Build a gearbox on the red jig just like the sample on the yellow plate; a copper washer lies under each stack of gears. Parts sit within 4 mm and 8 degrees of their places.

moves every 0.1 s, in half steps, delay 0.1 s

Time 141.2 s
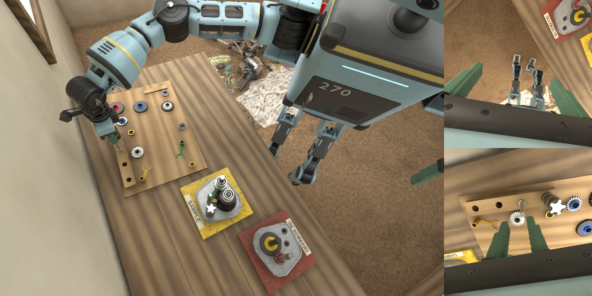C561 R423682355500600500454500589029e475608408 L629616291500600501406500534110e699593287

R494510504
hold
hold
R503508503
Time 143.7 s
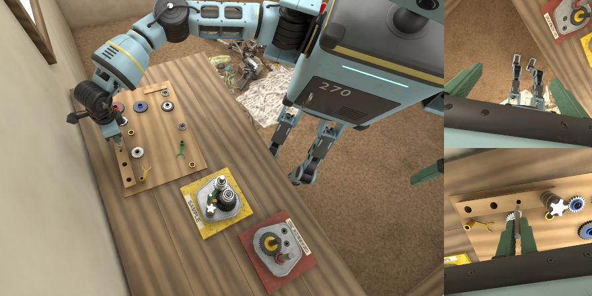C561 R427686356499600500454500589009e475609411 L629616291500600501406500534110e699593287

R598482510
R605488508
R608492505
R611494504
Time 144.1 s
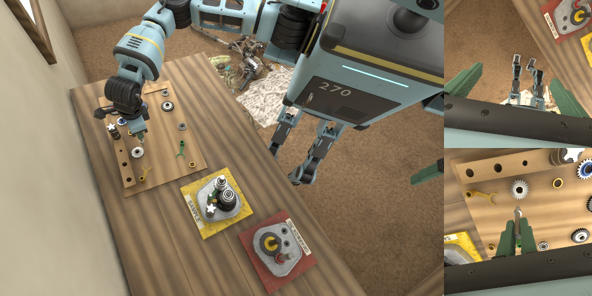C561 R448682358499600500454500589009e477609426 L629616291500600501406500534110e699593287

R610496502
R608498499
R610500495502500496500
R610500491
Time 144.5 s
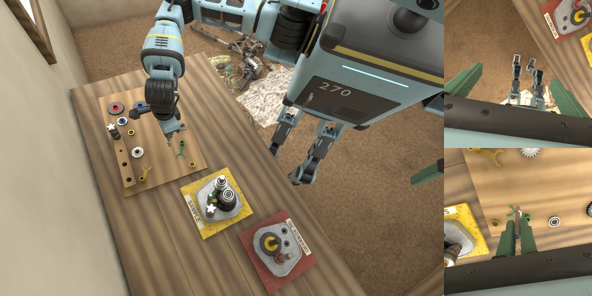C561 R475681358499600500454500589009e478609433 L630616291500600501406500534110e699593287

R609500486
R607500481
R606500474e486490445
R602498468
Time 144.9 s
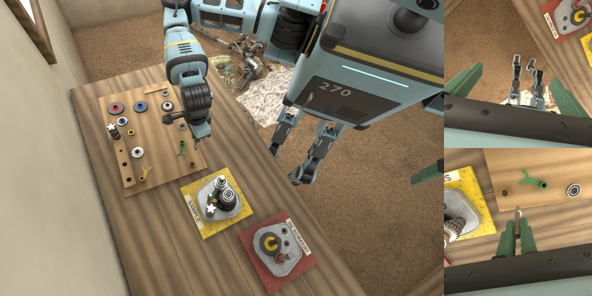C561 R496681355500600500454500589009e477609428 L629616291501600501406500534110e699593287

R600496461
R600500457
R594498450e503486387
R592498445e512484380
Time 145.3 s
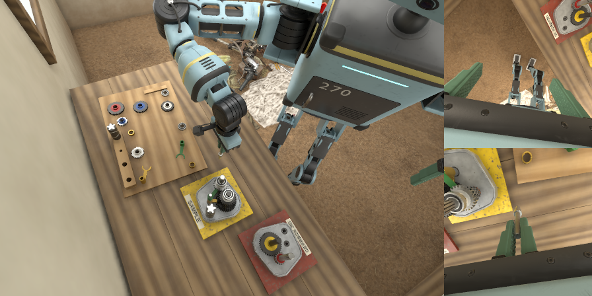C561 R518681345500600500454500589009e475607409 L629616291501600501406500534110e699593287

R588498439e523488380
R584498433e533492382
R579500429e542496387
R576500425e551500391
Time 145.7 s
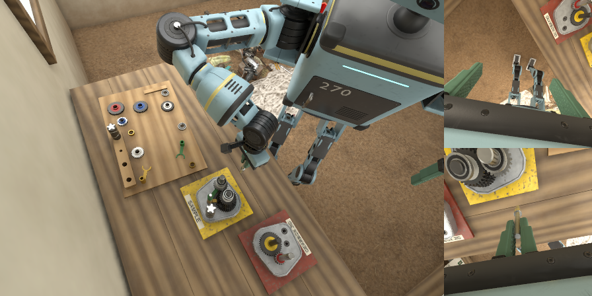C561 R537680331500600500454500589009e480604382 L629616291501600501406500534110e699593287

R571498421e555500403
R568498418e558502411
R565498414e564504416
R563500414e568508424
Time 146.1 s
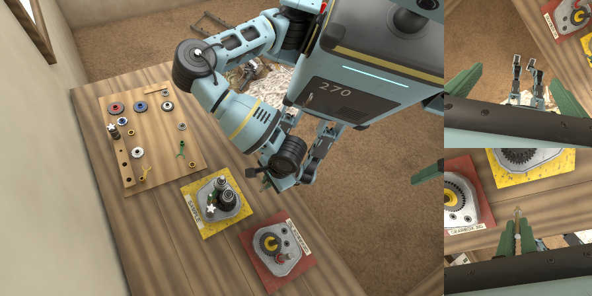C561 R555680311500600501454499589009e496605355 L630616291501600501406500534110e698594287

R560500410e572508430
R559504409
R554506410
R550506410
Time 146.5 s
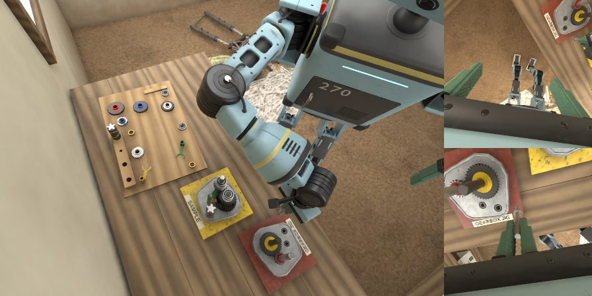C561 R568681291500600501454499589009e513607340 L630616291501600501406500534110e699593287

R543514422
R535518436
R519518458
R507518477
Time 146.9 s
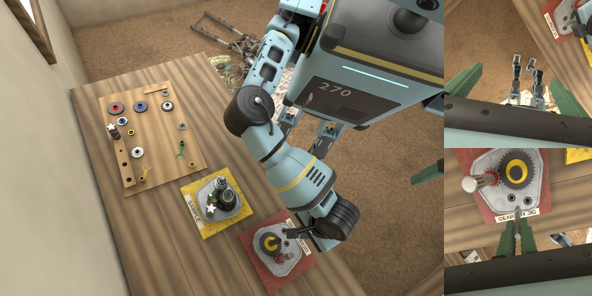C561 R576684277500600501454499589009e527612333 L630616291500600501406500534110e699593287

R501512492
hold
hold
hold
R498500499
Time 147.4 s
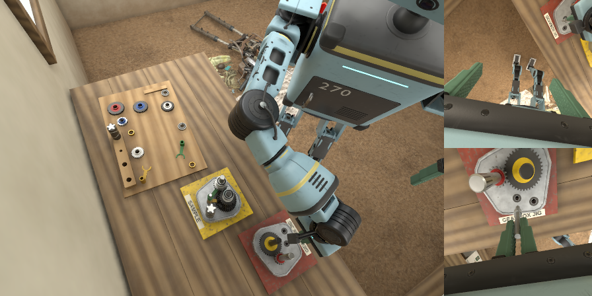C561 R576686276500600500454500589009e528613333 L630616291500600501406500534110e699593287

R494502498
R485504494
R480508492
R483512493
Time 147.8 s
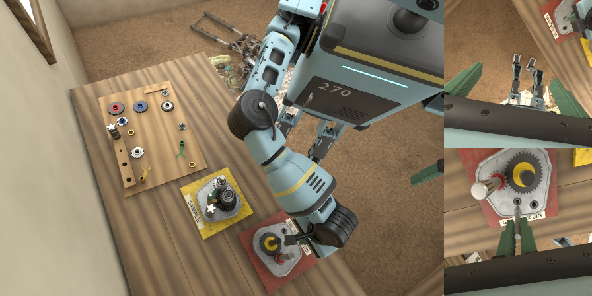C561 R574687275500600500454500589009e528613333 L630616291500600501406500534110e699593287

R491514496
R496514498
R500512500
R502512501
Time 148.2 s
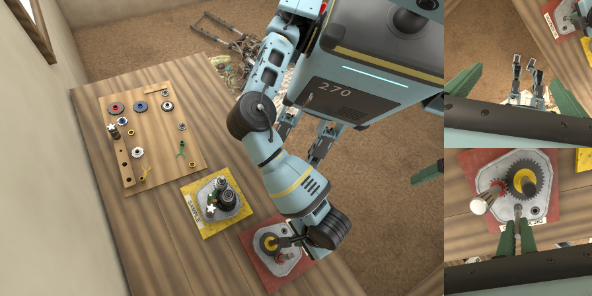C561 R572690274500600500454500589009e527615333 L630616291500600501406500534110e699593287

R500510500
hold
hold
hold
R500504500
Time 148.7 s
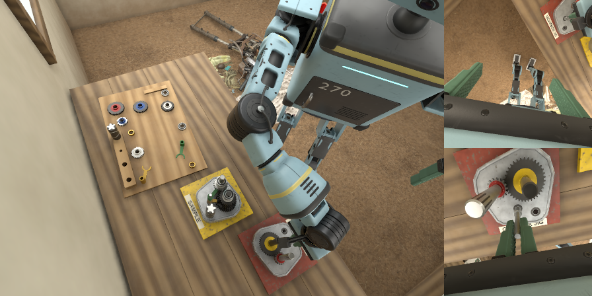C561 R572691274500600500454500589009e527616333 L630616291500600501406500534110e699593287

R500510500
R500516500
R500516500
R500514500
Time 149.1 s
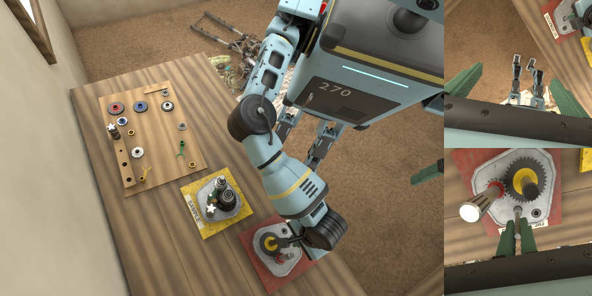C561 R572694274500600500454500589009e528617333 L629616291500600501406500534110e699593287

R500510500
hold
hold
R500500500500500500510
R500496500500500500508
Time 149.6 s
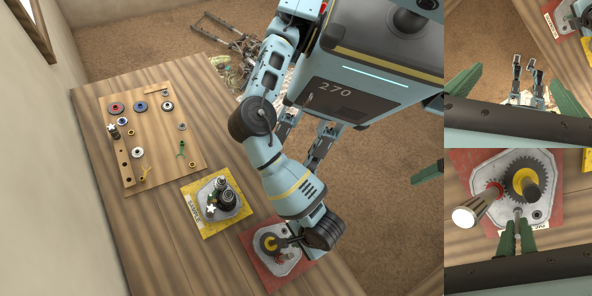C561 R572696274500600500454500589009e528618333 L630616291500600501406500534110e699593287

R500484500
R500468500
R495450502
R487436505
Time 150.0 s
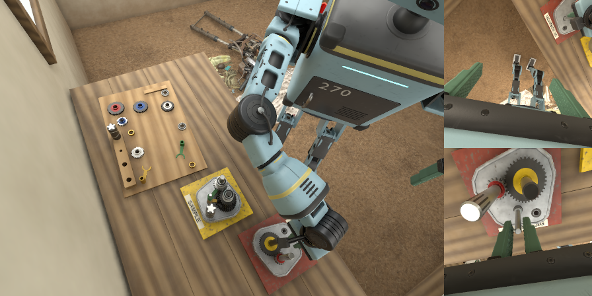C561 R572692274500600500454500589017e528616333 L630616291500600501406500534110e699593287

R458442518499504502500
R427460531498506506500
R407474538497508507500e427466541
R402486540497510507500
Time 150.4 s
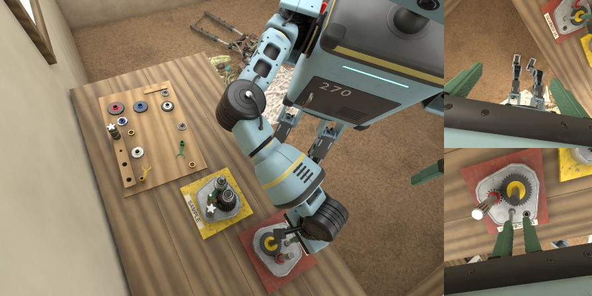C561 R563680278498600499456500590017e518609337 L630616291500600501406500534110e699593287

R401492542496512509500
R401498542497512512500
R399500541497512514500
R398504543497514514521
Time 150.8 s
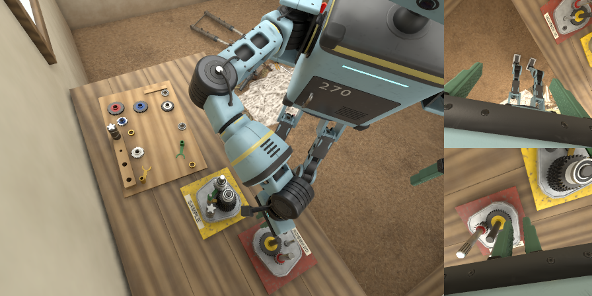C561 R541678287491599496464500593017e502604349 L630616291500600501406500534110e699593287

R398504543497514514500e451488556
R398506543496514516500e458488554
R399508541496516516500e463494554
R399512541496516516500
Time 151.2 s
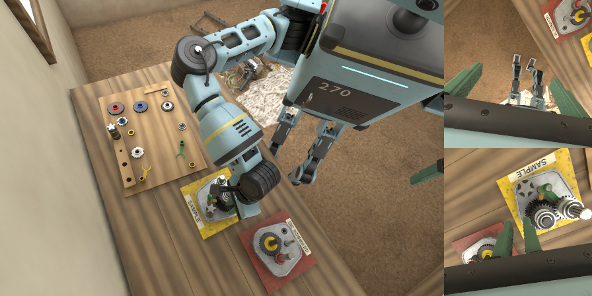C561 R519679297479598494474500596017e491602361 L629616291500600501406500534110e699594287

R398516543498516514500
R398516543498516514500
R401518542498514516500
R400522543498514514500e480506544
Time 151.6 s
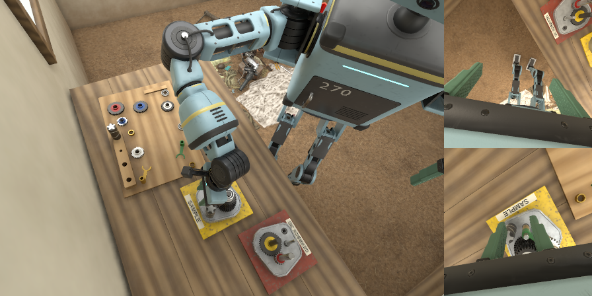C561 R496682306468595495486500599038e484603374 L629616291500600501406500534110e699593287

R401522542498514514500e483504541
R401522542498514514500
R404526541501512513500
R405530541502510512500
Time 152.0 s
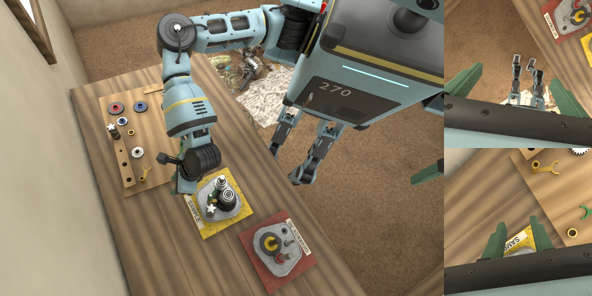C561 R474687315457590498497501600038e480605384 L630615291500600501406500534110e699593287

R406532539500510511500
R411536537499508508500e494512519
R428538529e496516516
R445536523e497528514
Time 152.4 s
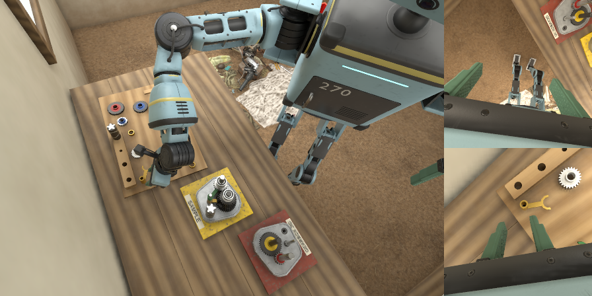C561 R452695325451587502504500600038e478610391 L629616291500600501406500534110e699593287

R468532515e499524508
R484524507499500502500
R496512500
hold
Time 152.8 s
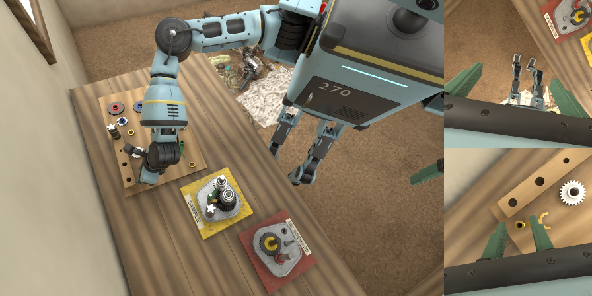C561 R445701328450587502504500600038e477613392 L629616291500600501406500534110e699593287

hold
hold
R500506500
R498514499
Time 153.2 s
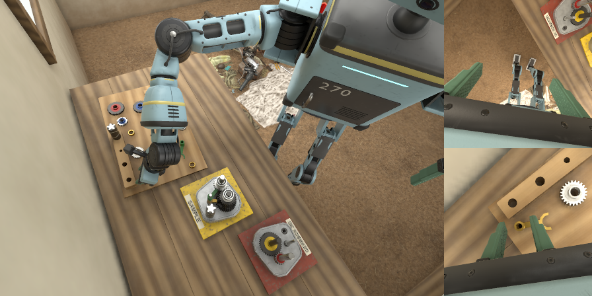C561 R445702328450587502504500600038e477613392 L629616291500600501406500534110e699593287

R498526499
R499534497
R500534500
R500528500
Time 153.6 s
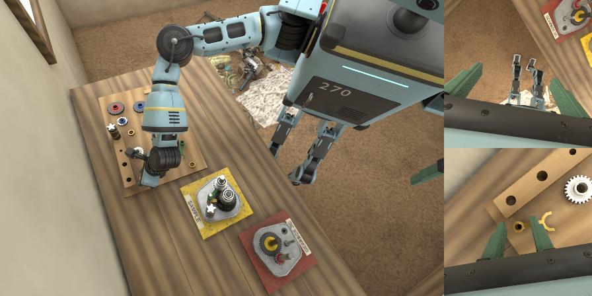C561 R445709328450587502504500600038e478616389 L629616291500600501406500534110e699593287

R500520500
R500512500
hold
hold
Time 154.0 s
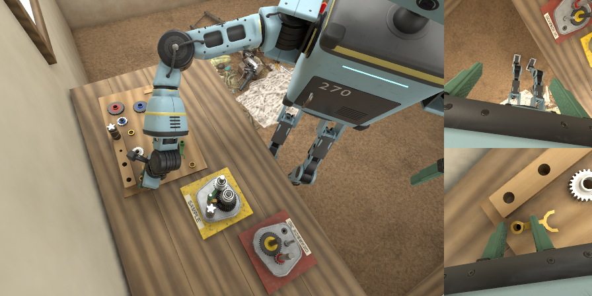C561 R445712328450586502504500600038e479618388 L629616291500600501406500534110e699593287

R500500500500500500462
hold
hold
hold
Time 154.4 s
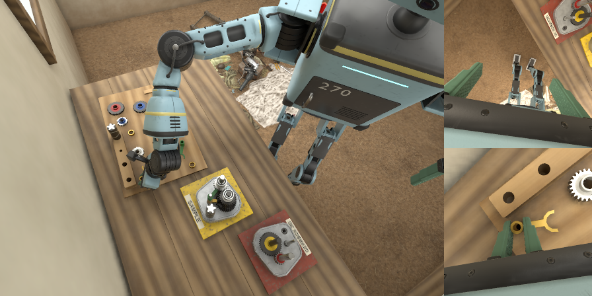C561 R445712328450586502504500600018e479618388 L630616291500600501406500534110e699593287

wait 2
R503486497
R507472492
R523460470500496500500
R542454450500488500500
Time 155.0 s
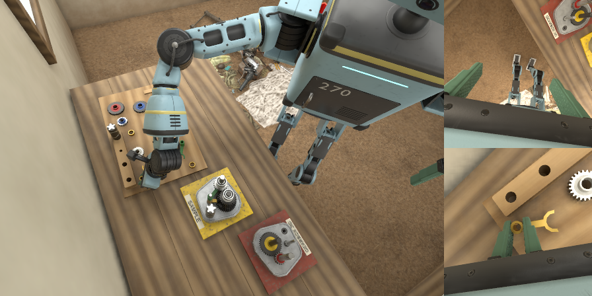C561 R446709327450587502504500600017e479617388 L629616291500600501406500534110e699593287

R559456435500480500500e508480464
R566464428500476500500
R571470425500470500500
R573474426500468500500
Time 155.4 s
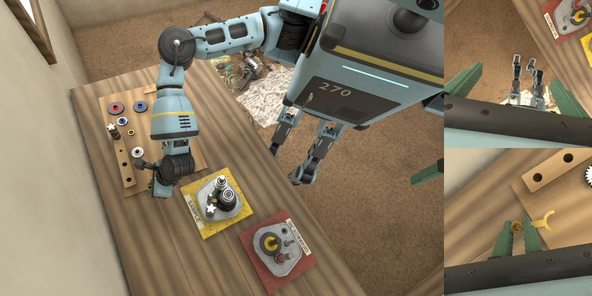C561 R457700314450587495491500600017e480613382 L630616291500600501406500534110e699593287

R574476431500466500500
R573476433500466500500e518486460
R573478437500466500500e518484462
R575480444500464500500e516488466
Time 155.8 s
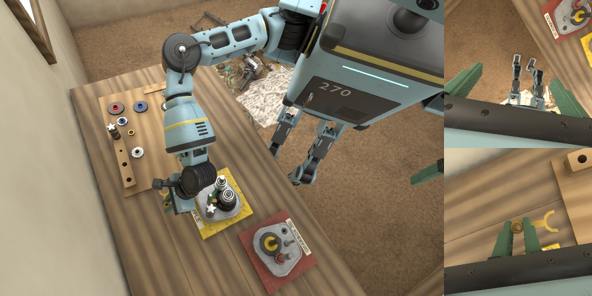C561 R476693296453586481463500593017e485610371 L629615291500600501406500534110e699593287

R574482450500464500500e516492472
R573478454500466500500e517488474
R576480457501466498500e517490474
R577482460501464498500e514490476
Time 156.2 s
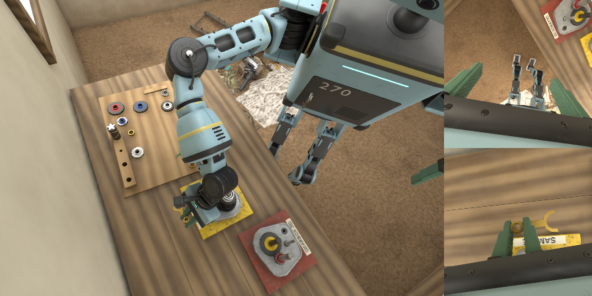C561 R492689285460587470439500579017e489608365 L629615291500600501406500534110e699593287

R577480465498466499500e514488477
R579480470498466499500e516490476
R582476473500464500500e518488477
R583478478500466500500e518488477
